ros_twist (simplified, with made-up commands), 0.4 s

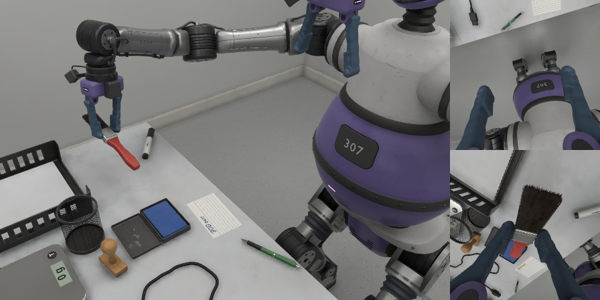R 652 -346 160, 15 14 -98, -95 -27 -18, 33. L 375 35 404, 0 0 -100, 0 -100 0, 100. Camera 910 467 697, -48 -64 -60, -80 59 1

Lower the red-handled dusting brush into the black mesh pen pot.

right_twist: {linear: {x: 0.062, y: 0.068, z: 0.113}, angular: {x: -0.52, y: -0.32, z: 0.34}}
right_gripper: {position: 0.023}
left_twist: {linear: {x: 0.000, y: 0.000, z: 0.000}, angular: {x: 0.00, y: 0.00, z: 0.00}}
left_gripper: {position: 0.100}
